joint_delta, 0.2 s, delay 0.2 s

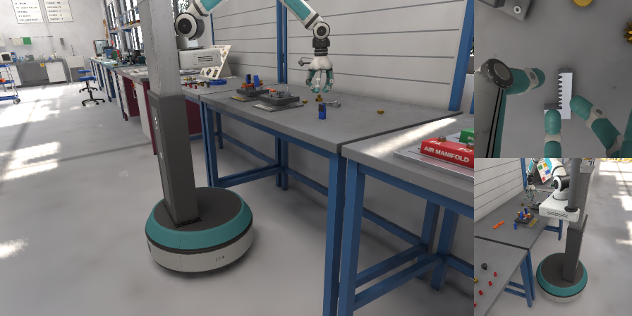R joints 38 49 86 1 44 -13, 538 -375 898, 1 1 -100, 89 -45 1, 37, tips 0 -26 146, 113 -37 129, 15 22 146, -16 21 146, -113 -37 129. Torso joints 741. Base. Camera -427 -1573 1150, 37 86 -35, 90 -42 -6

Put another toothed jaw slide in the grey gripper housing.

R500596344492558125501t500500500i500500500m500500500r500500500l500500500
